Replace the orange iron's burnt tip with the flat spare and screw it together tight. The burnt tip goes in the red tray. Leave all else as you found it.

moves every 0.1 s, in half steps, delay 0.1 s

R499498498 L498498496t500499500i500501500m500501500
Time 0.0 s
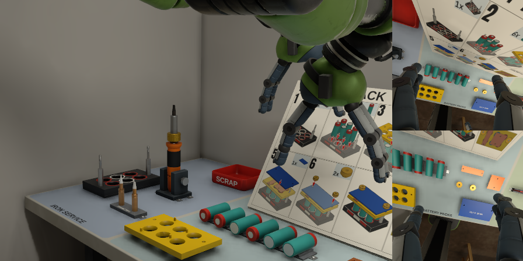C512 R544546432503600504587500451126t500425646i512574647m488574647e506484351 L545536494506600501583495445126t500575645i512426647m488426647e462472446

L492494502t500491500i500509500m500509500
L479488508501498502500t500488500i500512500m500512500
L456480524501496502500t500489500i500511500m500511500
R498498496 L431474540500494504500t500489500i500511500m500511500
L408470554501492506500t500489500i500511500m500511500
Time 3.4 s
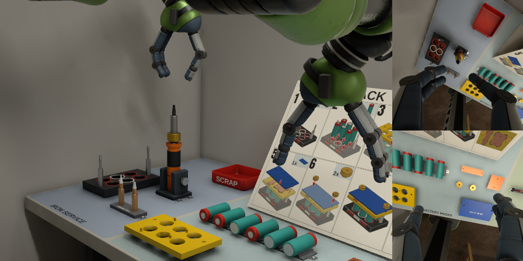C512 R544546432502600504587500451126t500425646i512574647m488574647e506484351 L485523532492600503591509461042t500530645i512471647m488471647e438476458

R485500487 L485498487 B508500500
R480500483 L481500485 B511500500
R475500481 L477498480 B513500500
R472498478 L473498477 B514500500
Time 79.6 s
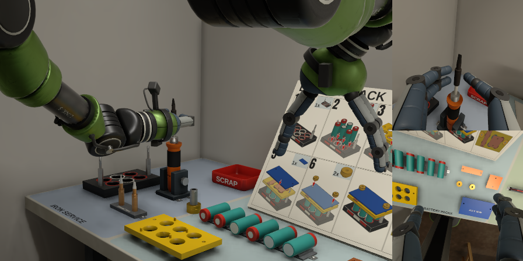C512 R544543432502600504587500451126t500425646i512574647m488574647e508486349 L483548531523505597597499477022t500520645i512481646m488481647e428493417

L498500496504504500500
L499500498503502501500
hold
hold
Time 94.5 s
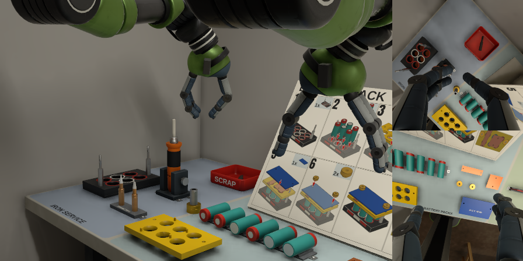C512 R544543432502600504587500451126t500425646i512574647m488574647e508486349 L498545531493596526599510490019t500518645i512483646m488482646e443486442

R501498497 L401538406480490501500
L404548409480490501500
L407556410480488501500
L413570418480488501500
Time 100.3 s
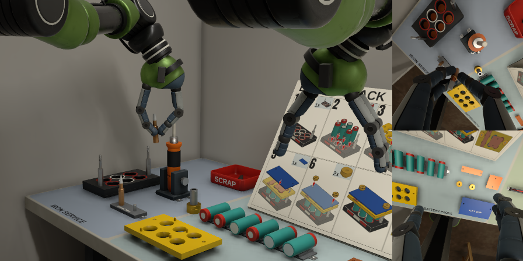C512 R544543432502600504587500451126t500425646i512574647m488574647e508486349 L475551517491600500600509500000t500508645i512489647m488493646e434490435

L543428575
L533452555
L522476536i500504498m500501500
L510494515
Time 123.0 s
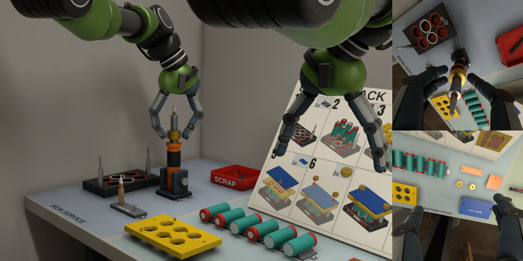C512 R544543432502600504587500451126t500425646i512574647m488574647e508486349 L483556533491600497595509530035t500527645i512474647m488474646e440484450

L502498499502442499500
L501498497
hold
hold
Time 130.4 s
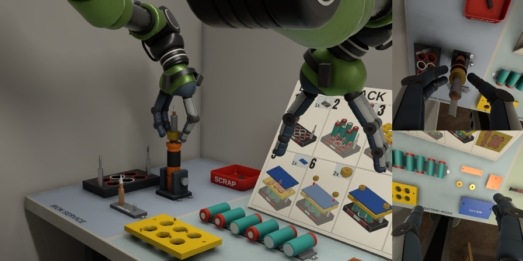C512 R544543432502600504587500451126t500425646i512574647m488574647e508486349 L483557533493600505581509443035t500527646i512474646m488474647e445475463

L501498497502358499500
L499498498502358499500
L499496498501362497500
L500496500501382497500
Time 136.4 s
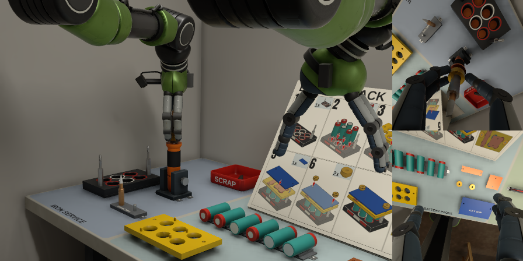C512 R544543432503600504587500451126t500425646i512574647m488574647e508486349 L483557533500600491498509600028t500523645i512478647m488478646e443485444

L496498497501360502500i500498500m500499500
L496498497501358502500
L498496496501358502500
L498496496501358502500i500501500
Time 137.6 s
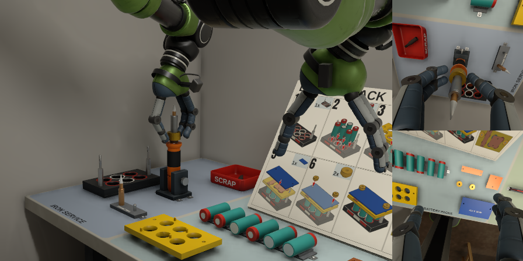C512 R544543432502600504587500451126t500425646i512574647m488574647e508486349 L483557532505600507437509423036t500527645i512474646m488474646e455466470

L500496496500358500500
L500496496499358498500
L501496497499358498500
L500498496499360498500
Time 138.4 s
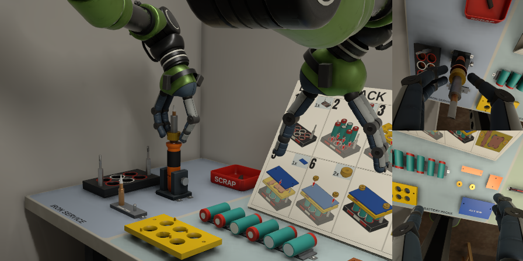C512 R544543432502600504587500451126t500425646i512574647m488574647e508486349 L483557533492600505581509442036t500527645i512474646m488474646e444476462

L499496498502358499500
L499496498502358499500
L501496497502372499500
L502498499501394497500
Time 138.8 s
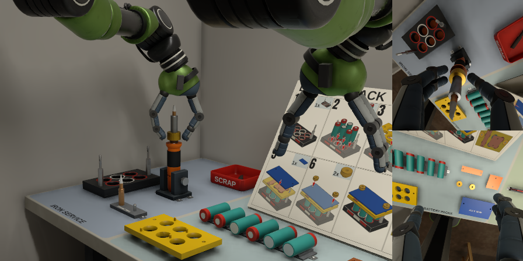C512 R544543432502600504587500451126t500425646i512574647m488574647e508486349 L483557533491600498597509521036t500527645i512474646m488474646e441483451

L502498499501426497500
L502498499502458499500
hold
hold
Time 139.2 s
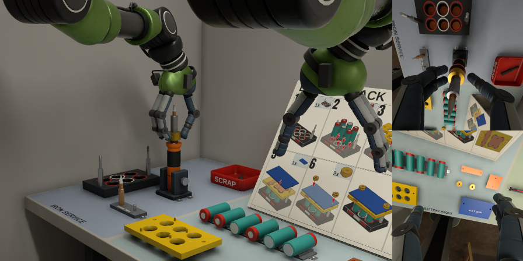C512 R544543432502600504587500451126t500425646i512574647m488574647e508486349 L483557533494600494575508566036t500527645i512474646m488474646e440485446

hold
hold
hold
L498498496t500496500i500504500m500503500
Lt500492500i500507500m500507500
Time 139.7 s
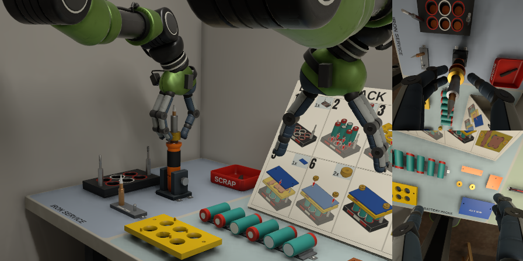C512 R544543432502600504587500451126t500425646i512574647m488574647e508486349 L484557533494600494574508567036t500527645i512474646m488474646e440486446

L498498496500502500500t500491498i500507499m500507499
Lt500498500i500502500m500502500
Li500504500m500501500
L499496498500502500500t500495499i500503499m500503499
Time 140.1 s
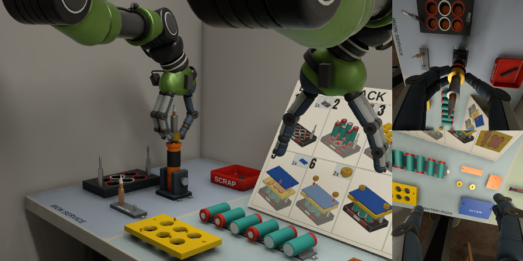C512 R544543432502600504587500451126t500425646i512574647m488574647e508486349 L484557533494600494574508567024t500521645i512480646m488480646e440486446

L499496498500506500500t500481492i500514495m500514495
L499496498500518500500t500469484i500524490m500524490
L500498496500554500500t500467480i500527487m500527488
L499496494500594500500t500468482i500527488
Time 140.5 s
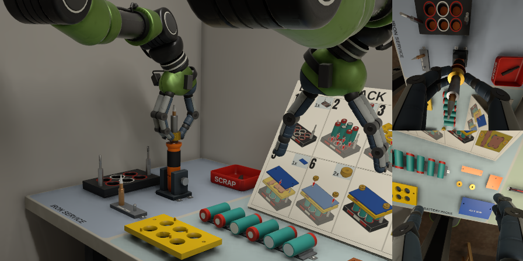C512 R544543432502600504587500451126t500425646i512574647m488574647e508486349 L484557533493600494578509562019t500518644i512482646m488481645e440485446

L499496494500626500500
L497496495499638498500
L497496495499642498500
L497496495499642498500
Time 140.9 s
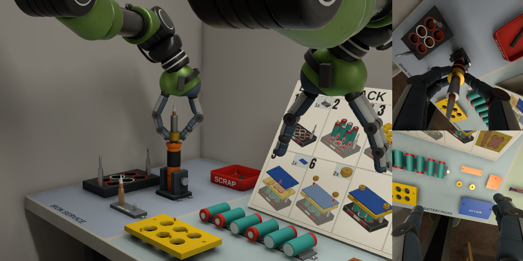C512 R544543432502600504587500451126t500425646i512574647m488574647e508486349 L484557533491600500600509498019t500518643i512482646m488482645e441483452

L496496495499644498500
L496496495499644498500
L494496496497644499500
L495496498498642501500
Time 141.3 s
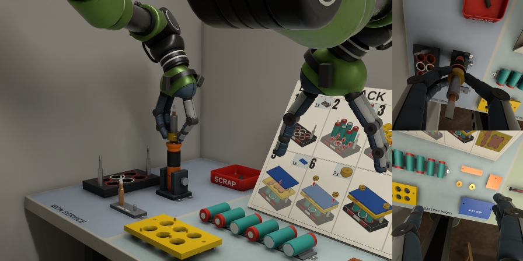C512 R544543431502600504587500451126t500425646i512574647m488574647e508486349 L484557532494600507566509426019t500518644i512482646m488482645e445476463

L495496498498642501500
L495496498498642501500
L496496500500642500500
L496496500501642502500
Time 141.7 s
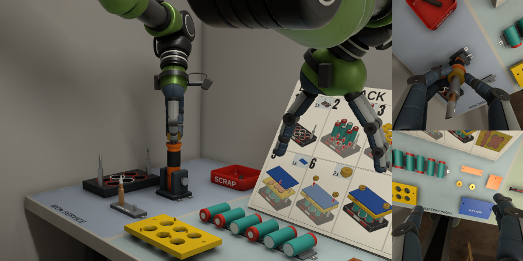C512 R544543431503600504587500451126t500425646i512574647m488574647e508486349 L483557532501600508491509401019t500518644i512482646m488482645e451467471

L496496502501644502500
L496496502501644502500
L497496504501644502500
L497496504501642502500
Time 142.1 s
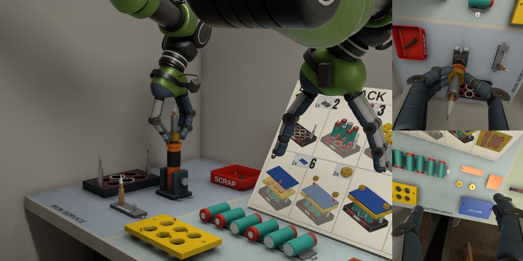C512 R544543432503600504587500451126t500425646i512574647m488574647e508486349 L483557532508600505421509439019t500518644i512482646m488482645e455467470

L499496503502642504500
L501496502503644501500
L501496502503644501500
L501496502503644501500
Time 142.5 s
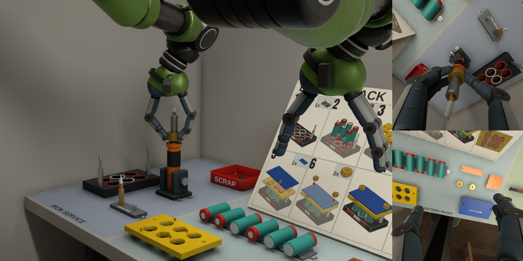C512 R544543432503600504587500451126t500425646i512574647m488574647e508486349 L482558532509600498402509516019t500518644i512482646m488482645e454474460

L503496501503644501500
L504496500504644500500
L504496498504642498500
L504496498504638498500
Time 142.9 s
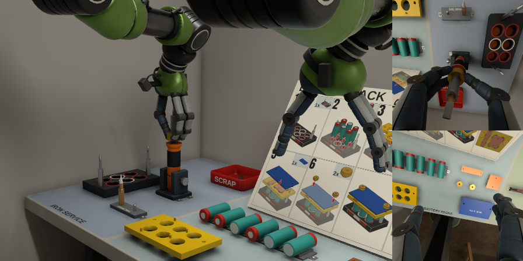C512 R544543432502600504587500451126t500425646i512574647m488574647e508486349 L483558533505600492446510583019t500518644i512482646m488482645e448482450

L504496498504620500500
L504496498504596500500
L501496497504560498500
hold
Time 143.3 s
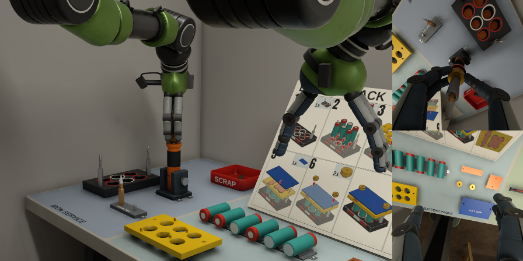C512 R544543432502600504587500451126t500425646i512574647m488574647e508486349 L483558533499600491509509599019t500518643i512482646m488482645e443485445

hold
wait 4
L500494496
Lt500469484i500527487m500527488
hold
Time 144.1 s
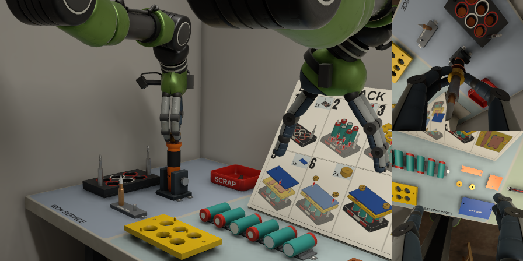C512 R544543432502600504587500451126t500425646i512574647m488574647e508486349 L483558533499600492516508598019t500518644i512482646m488482645e442486444

hold
Lt500483493i500514495m500514495
L500494496500498500500t500499500i500500501m500500501
L500494496500492500500t500501500i500498500m500498500
L498496496500480500500t500502500i500497500m500497500
L498498496500444500500t500502499i500496499m500497499
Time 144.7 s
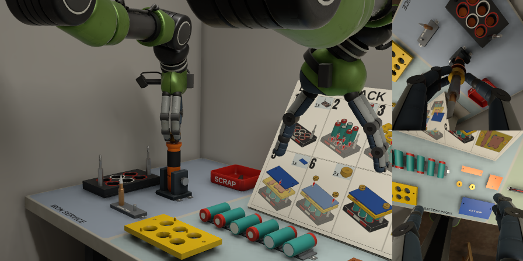C512 R544543432502600504587500451126t500425646i512574647m488574647e508486349 L483557533499600492515508599022t500520645i512481647m488481646e442486444

L496498497500404500500t500502499m500497499
L496498497500374500500t500502499
L496498497501362502500m500498500
L496496497501360502500
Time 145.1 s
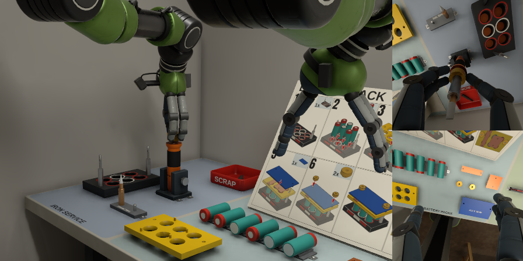C512 R544543432503600504587500451126t500425646i512574647m488574647e508486349 L483557532504600492461509592029t500523644i512477646m488477645e445485446

L498496496501358502500t500501501i500498501
L498496496501358502500m500498501
L498496496501358502500t500502502i500497501
L498496496499358503500t500502501m500498501
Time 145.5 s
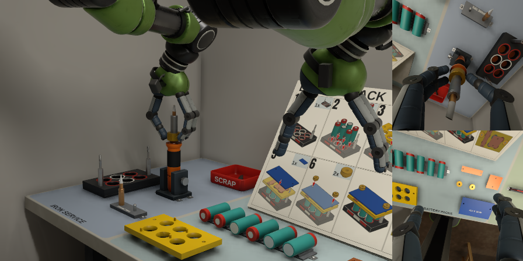C512 R544543432503600504587500451126t500425646i512574647m488574647e508486349 L483557532509600497406509534031t500524644i512476646m488476646e451479454

L497496495498360501500t500502501
L497496495498360501500
L499496494500360500500t500501500m500499500
L499496494500358500500
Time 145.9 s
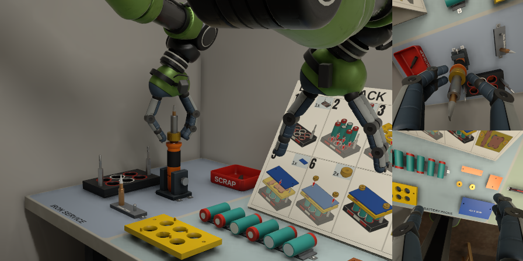C512 R544543432502600504587500451126t500425646i512574647m488574647e508486349 L483557532508600503407509464035t500526645i512474647m488475646e455470465

L499496494500358500500
L499496494498358501500
L500494496498358501500
L500496496499358498500
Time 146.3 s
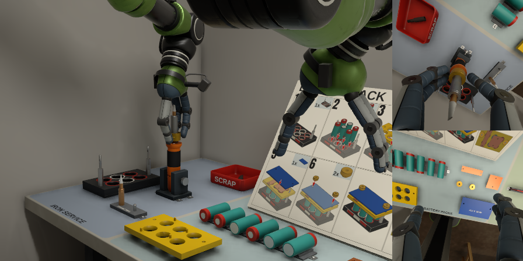C512 R544543432502600504587500451126t500425646i512574647m488574647e508486349 L483557532503600509463509407036t500527645i512474647m488474646e454465472

L500496496499360498500
L501496497499360498500
L501496497499360498500
L501498497499358498500
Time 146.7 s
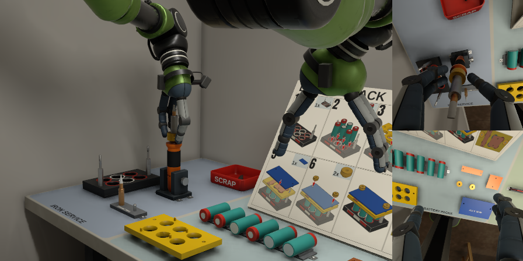C512 R544543432502600504587500451126t500425646i512574647m488574647e508486349 L483557532495600507551509415036t500527645i512474647m488474646e448471468

L501498497500358500500
L501498497500358500500
L501496497502358499500
L499496498502358499500
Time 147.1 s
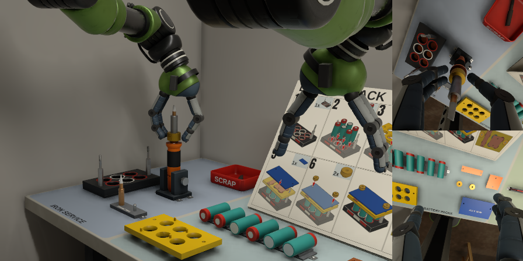C512 R544543432502600504587500451126t500425646i512574647m488574647e508486349 L483557533491600502595509470036t500527645i512474647m488474646e443479458

L499496498502362499500
L499498498501382497500
L502498499503408496500
L502498499504444498500
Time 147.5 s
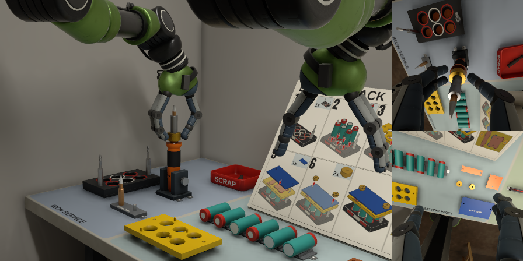C512 R544543432502600504587500451126t500425646i512574647m488574647e508486349 L483557533492600495588509547036t500527645i512474647m488474646e440485448

L501498497502472499500
hold
hold
hold
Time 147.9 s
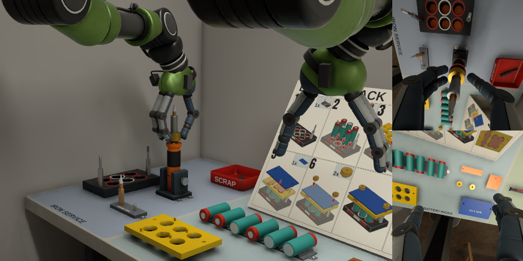C512 R544543432502600504587500451126t500425646i512574647m488574647e508486349 L483557533494600494574508567036t500527645i512474647m488474646e440486445

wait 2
Lt500492500i500508500m500508500
Lt500496499i500503499m500503499
L499498498500502500500t500485495i500512497m500512497
Lt500496500i500505500m500505500
Lt500502501i500500501m500503501
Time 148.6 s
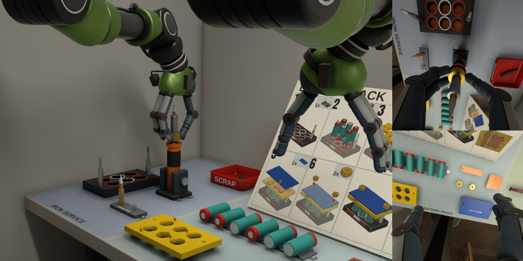C512 R544543432502600504587500451126t500425646i512574647m488574647e508486349 L483557533494600494574508567025t500521644i512479646m488479646e440486445

L498496496500502500500t500491497i500507498m500507498
L498498496500506500500t500476489i500518493m500518493
L501498497500518500500t500472486i500521491m500520491
L500498496501554502500t500475488i500518493m500517493
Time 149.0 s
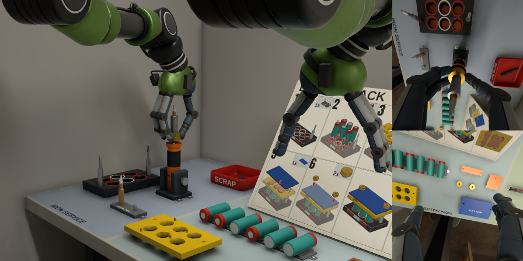C512 R544543432502600504587500451126t500425646i512574647m488574647e508486349 L483557533494600494575508566021t500520644i512482646m488482646e440486446

L499496494501594502500t500474486i500521491m500521491
L498496492500626500500t500473487
L498496492499638498500t500470484i500524489m500524489
L498496492499642498500t500469483
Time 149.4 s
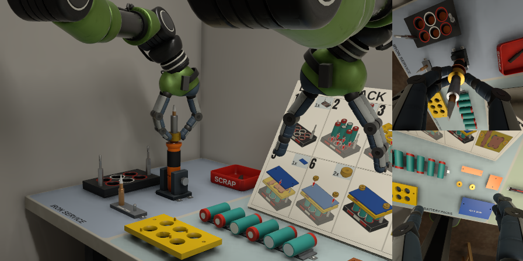C512 R544543432502600504587500451126t500425646i512574647m488574647e508486349 L484557533491600497592509537019t500519643i512482646m488482646e441484450

L496496493499642498500
L496496493499644498500t500470483
L495496494497644499500
L496496495498642501500
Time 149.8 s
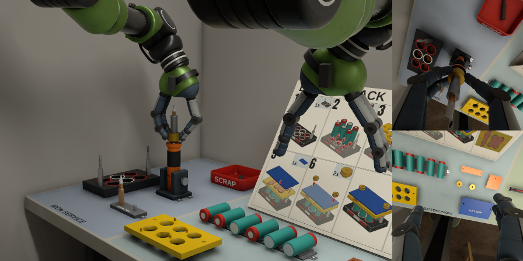C512 R544543432502600504587500451126t500425646i512574647m488574647e508486349 L484557532492600505586509449019t500518643i512483646m488482646e443478460

L494494496498642501500
L494494496498642501500
L495494498498642501500
L493494499499642503500
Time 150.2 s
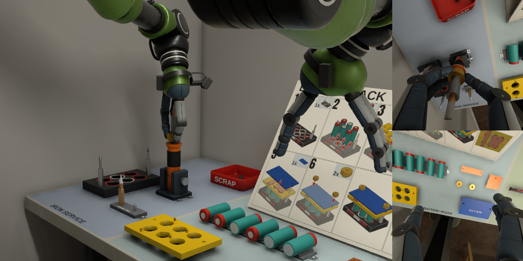C512 R544543432502600504587500451126t500425646i512574647m488574647e508486349 L483558532499600509521509403019t500518643i512483645m488482646e449469469

L494494501501644502500
L494494501501644502500
L496494502501644502500
L496494502501642502500t500470484m500525488
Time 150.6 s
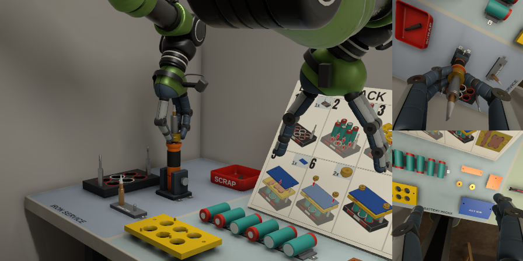C512 R544543432503600504587500451126t500425646i512574647m488574647e508486349 L483558532505600508452509413019t500518643i512483645m488482646e455466471

L497494504501642502500
L499494503503642501500
L499494503504644503500
L501494502504644503500
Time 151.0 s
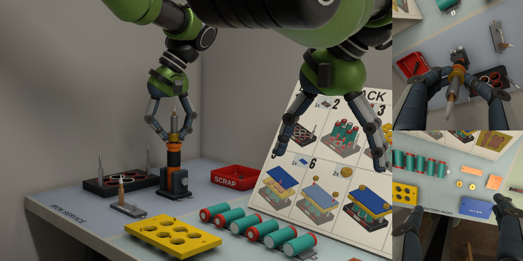C512 R544543432503600504587500451126t500425646i512574647m488574647e508486349 L483558532509600500401509486019t500518643i512483645m488482645e454472463

L501494502504640503500
L501494502503624501500
L502494499503606501500
L501494497503584501500
